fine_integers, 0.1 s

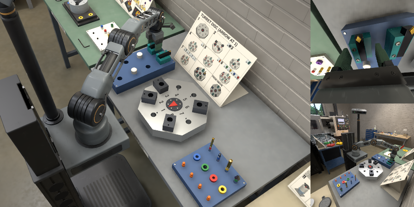R 581 346 100, 0 0 -100, 1 -100 0, 64. Base. Camera -91 -718 1153, 34 52 -78, 85 -52 2
58096,34624,9989,-31408,-97,25,6398,0,0,0

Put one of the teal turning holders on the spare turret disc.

58046,34553,7675,-31407,-96,22,2398,3,0,-3
